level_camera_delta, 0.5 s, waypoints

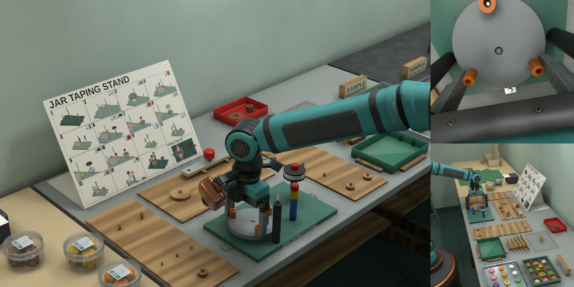R 72 963 1370, 0 100 0, 69 0 -73, 105. Base. Camera 997, 0 48 88, 100 0 0

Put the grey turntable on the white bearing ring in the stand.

R500501500500500500505 B500500500
